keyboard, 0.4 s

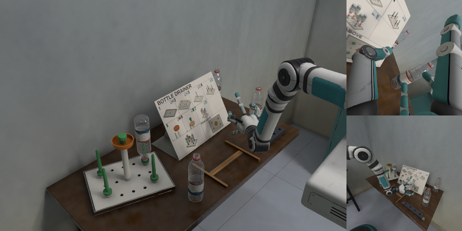R 315 843 1315, -12 0 99, 99 0 12, 95, tips 0 -55 147, 110 -36 131, 33 45 146, -33 45 147, -113 -36 129. Base. Camera 997, -1 54 84, 100 2 0

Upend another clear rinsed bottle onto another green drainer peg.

> d65 f20 w27 e16
